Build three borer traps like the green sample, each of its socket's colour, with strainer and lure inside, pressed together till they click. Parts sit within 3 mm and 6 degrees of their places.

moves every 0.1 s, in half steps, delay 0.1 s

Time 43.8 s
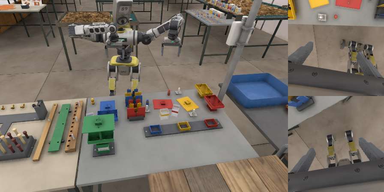C538 R451645549500600500400500502110e380601557 L554636545500600500400500502110e572590614

hold
R500496500 L500496500
R500482500e500482500 L500482500e500482500
R500466500e500464500 L500466500e500464500
R500454500e500454500 L500454500e500454500
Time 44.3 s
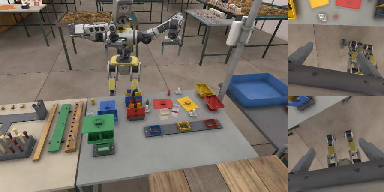C538 R451642549500600500400500502110e380599557 L554633545500600500400500502110e572589614

R500448500e502454501 L500448500e497452500
R500450500e502456501 L500450500e497456500
R500456500e500460500 L500458500e500460500
R500460500e500460500 L500460500e500460500
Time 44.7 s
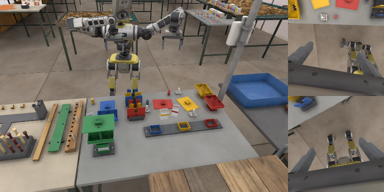C538 R451631549500600500400500502110e381589557 L554623545500600500400500502110e571579614

R500462500e500460500 L500462500e500460500
R500468500e498462499 L500468500e503464500
R500482500e498472499 L500480500e506474499
Le503488500
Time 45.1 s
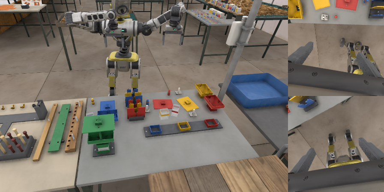C538 R451624549500600500400500502110e381581557 L554615545500600500400500502110e572570614

R500500500
hold
hold
hold
L500500500 B501500504
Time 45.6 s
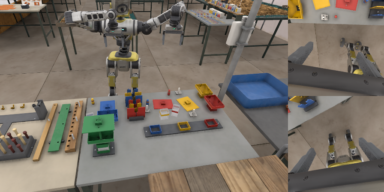C538 R451624549500600500400500502110e380579557 L554615545500600500400500502110e572569614

B505500515
B510500530
B515501544
L503502500 B519501556
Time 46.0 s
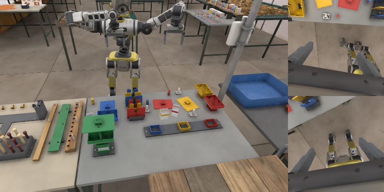C538 R455623547500600500400500498110e384579552 L558615547500600500400500498110e573569617

R503500500 B522501565
L502500501 B523501570
B523502570
B522502567
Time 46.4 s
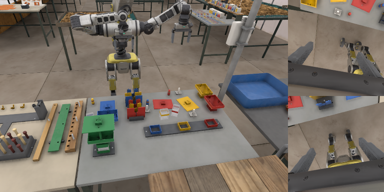C538 R472624539500600500402500479110e401579531 L573615559500600500402500479110e575569631

B520501560
B516501550
B511500537
B507500521
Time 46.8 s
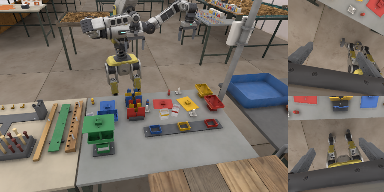C538 R490624535500600500408500462110e422579514 L586615574500600500408500461110e574569645

L498498499 B505500506
R497500498 B511500493
B524500484
B539499478
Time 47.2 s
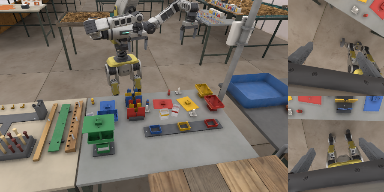C538 R494623534500600500409500459110e426579510 L588615575500600500409500458110e574569645

L502504491 B551499473
B558498469
B560498467
B557498468
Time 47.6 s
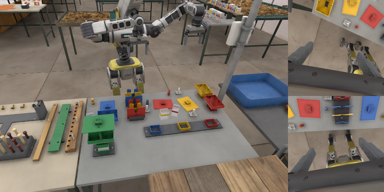C538 R495624512500600500406500466110e426579494 L593615545500600500406500466110e584569616

B551499471
B541499477
B528500484
B513500492
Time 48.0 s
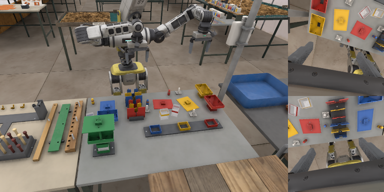C538 R495624488500600500403500474110e424579476 L595615512500600500403500474110e592569584

L499498507
hold
hold
hold
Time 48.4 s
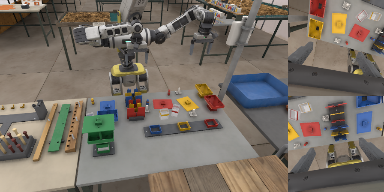C538 R494623485500600500403500476110e424579474 L594615508500600500403500476110e593569580

hold
hold
hold
hold
L502502501499498502500
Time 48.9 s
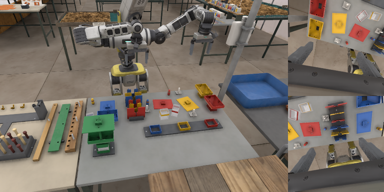C538 R494624485500600500403500476110e424579474 L594615508500600500403500475110e593569580

L504506505499496504500
L505510509497494508500
L506514512495494509500e508520519
L505518514496492512500e508524522
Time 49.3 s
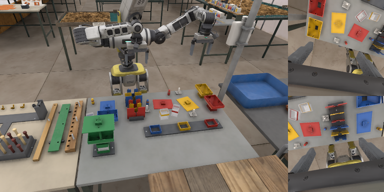C538 R494624485500600500403500476110e424579474 L595616509497600499404497473110e595571581

L502522514493490515500e513534523
L499528512494490518500
L494532508494492521500
L488536506494494524500
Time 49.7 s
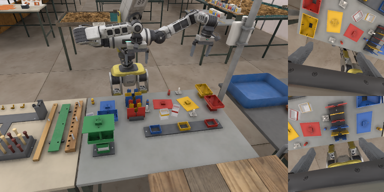C538 R494623485500600500403500476110e424579474 L596621512486599494407485467110e597579586

L480538500493494525500
L471542492492496527500e518564503
L461542485494500528500e519574495
L453542476495504529500e518574486
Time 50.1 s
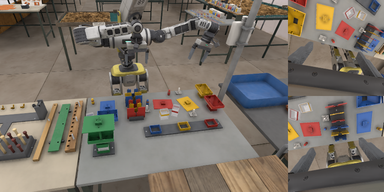C538 R494624485500600500403500476110e424579474 L591629512468594488413466464110e601592589

L445540467496504528500e518570471
L438540459498506526500e515570458
Re500500500 L434540451500508523500e512568446
L432544445504508518500e508560431
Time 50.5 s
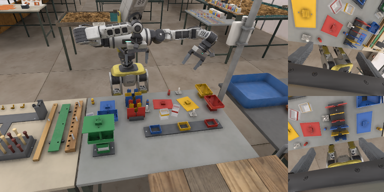C538 R494623485500600500403500476110e424579474 L579638505449585486421447469110e605608583

L431544436506506512500e503550421
L432548437508506506500e498536418
L434546439507506501500e494522417
L437544438509506495500e489512413
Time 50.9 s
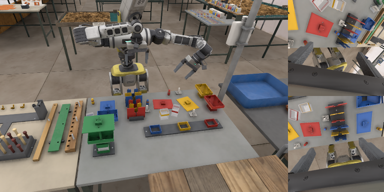C538 R494623485500600500403500476110e424579474 L564648492440580493425441470110e606619566

L438544442510506487500e485502412
L440542446508506483500e481492414
L446538453506506479500e477482419
L455532457504506475500e473476424
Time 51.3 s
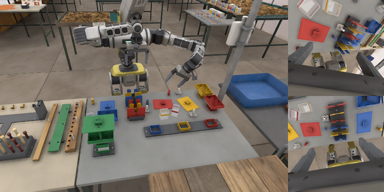C538 R494624485500600500403500476110e424579474 L551658480446584502419449470110e602620547

L462528461502506474500e471468430
L471526462501506473500e469466436
L481522465498504470500e468462443
Re500500500 L489516469496504469500e470458451
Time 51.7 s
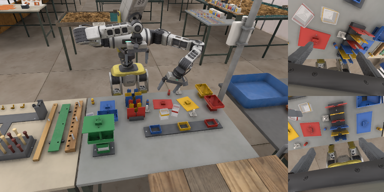C538 R494624485500600500403500476110e424579474 L542664471464593506409467474110e596613531

L496512472496502472500e471462460
L502508474495502474500e471464465
L507504475494502478500e475466473
L506500479495502481500e477472477
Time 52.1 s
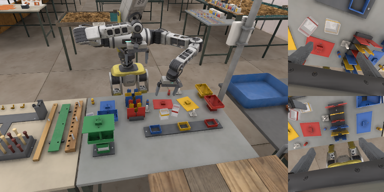C538 R494624485500600500403500476110e424579474 L541667464485599504404487476110e589605522

L508500483495500484500e481474482
L507500488495500486500e487480490
L505498491497500490500e491488493
Le495494496
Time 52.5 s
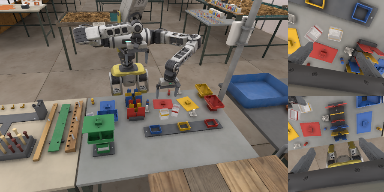C538 R494624485500600500403500476110e424579474 L542667460498600500403498477110e585599518

L501500498
hold
hold
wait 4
L500500503
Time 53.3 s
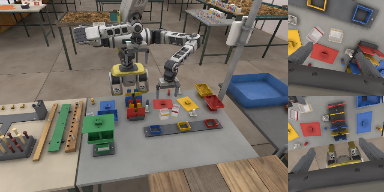C538 R494624485500600500403500476110e424579474 L543667460500600500403500477110e584598517

hold
L500500500
hold
L500502500500500500460
L500520500500500500460
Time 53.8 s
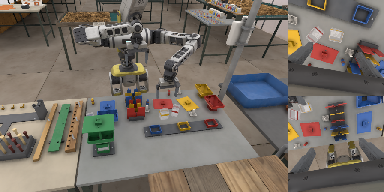C538 R494624485500600500403500476110e424579474 L543667460500600500403500477110e584598517

L500546500500500500462
L500560497
L500562497
L498560499
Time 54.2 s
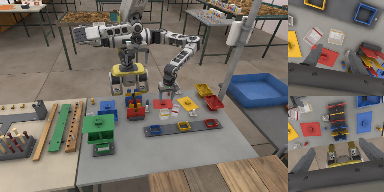C538 R494624485500600500403500476110e424579474 L543676460500600501403500477066e584603516

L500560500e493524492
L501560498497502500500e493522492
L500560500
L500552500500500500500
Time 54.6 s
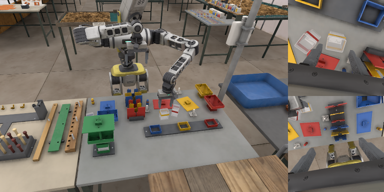C538 R494624485500600500403500476110e424579474 L543689460500600500403500478066e582608514

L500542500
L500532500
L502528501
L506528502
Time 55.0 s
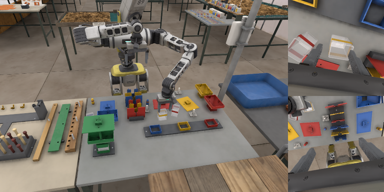C538 R494623485500600500403500476110e424579474 L542697459499600499402499478066e581613514

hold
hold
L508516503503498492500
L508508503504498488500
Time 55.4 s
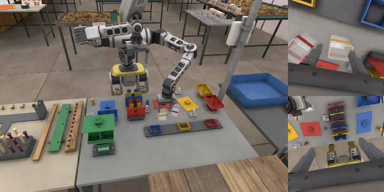C538 R494623485500600500403500476110e424579474 L542698459497600499402497478066e581614514

L506496505
L505482504
L502466501
L499456502
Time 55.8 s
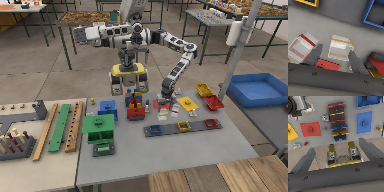C538 R494624485500600500403500476110e424579474 L543696460501600500403502478066e581613513

Re500500500 L500460500e503474502
L502470501e502480501
L500484500e500490500
L500494500e500496500
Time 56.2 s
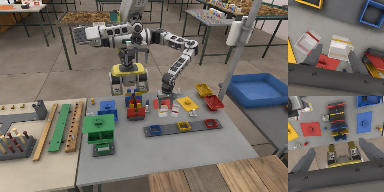C538 R494624485500600500403500476110e424579474 L543688460502600501403502477066e582608514

hold
hold
R512522494489496494476 L504482495500494500500
R523544487477494490500 L506464489499488502500
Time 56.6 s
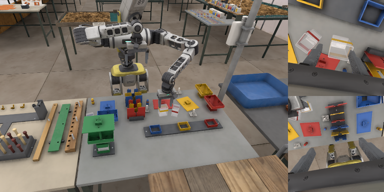C538 R494623485500600500403500476110e424579474 L543687460502600501403502477066e582607514

R532560485469492488500 L507454488499484502500
R536568483464490485500 L507452488500482503500
R540570481462490483500 L508450486500482503500
R540568481462490483500 L507450488500482500500
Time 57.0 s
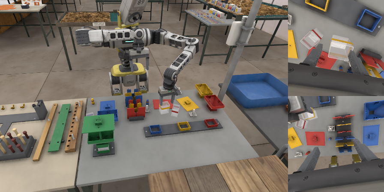C538 R501636481509597479405503470086e426582473 L544678457501600500406501467066e582604515

R548562481459490484500 L505450486500482500500
R555556482458488483500 L507452488499484502500e496474499
R561552484458488483500 L507456488499486502500
R563548483459488481500 L505464491499488502500
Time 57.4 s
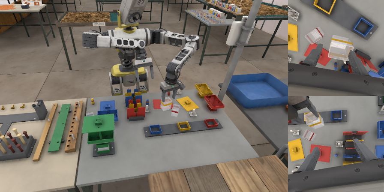C538 R511649477523585452408503461086e435585473 L546667455500600500411500454066e582599515

R565546482459490481500 L502480494502492501500
R565544482459490484500
R563538478464490485500 L500500500500500500500
R557534468471492488500
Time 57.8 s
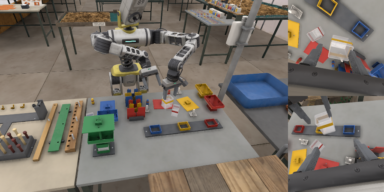C538 R525660474538563432412502453086e451592475 L546662453499600501414500449066e582597515

R548528454483496492500
R541522443492498497500
R532514446
R523510460
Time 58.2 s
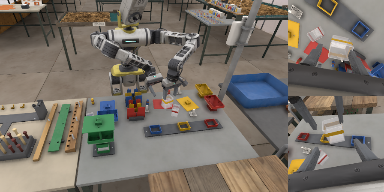C538 R536666465544551426414500449086e458599477 L546662453500600500414500449066e582597515

R512506479
R503502492
hold
hold
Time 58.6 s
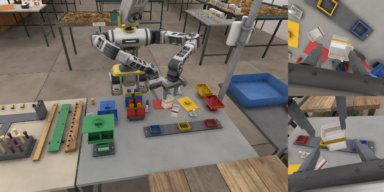C538 R539668459544551426414500449086e459601477 L546662453500600500414500449066e582597515

R509508485
R519518469
R522524462497502500500
R521522463496502502500
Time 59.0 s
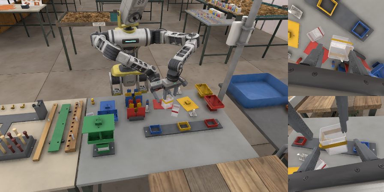C538 R542670455544550426414500449086e459603477 L546662453500600500414500449066e582597515

R518518471
R513514477
R509508485
R506506489
